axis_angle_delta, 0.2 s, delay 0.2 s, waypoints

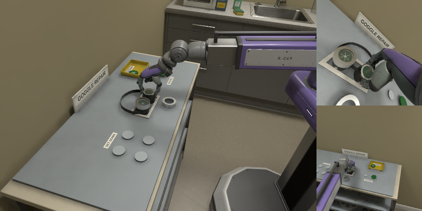R 715 -100 901, 0 -1 -100, 96 -27 0, 44, tips 15 16 122, 24 75 123, 6 76 123, -8 29 69, -17 31 61. Base. Camera 686 752 1467, -2 -80 -60, -100 -2 5

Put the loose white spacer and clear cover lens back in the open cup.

position: 0.0 0.0 -0.1; rotation: 0.98 -0.20 0.00 2.0; gripper: 4.8; thumb: 0.0 -0.2 0.0; index: 0.0 0.3 0.0; middle: 0.0 0.2 0.0; ring: 0.0 0.0 0.0; little: 0.1 0.0 0.0
base: 0.0 0.0 0.0
